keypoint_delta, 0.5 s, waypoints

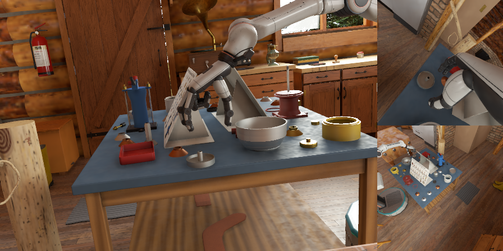R 38 244 1026, 0 100 0, -99 0 -11, 99, tips 22 6 177, 33 127 178, 9 127 178, -14 57 94, -30 56 84. Base. Camera 1097, -3 23 97, 99 11 0

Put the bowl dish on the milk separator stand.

R499501499506500501497500500t500500500i500500500m500500500r500500500l500500500 B460624425
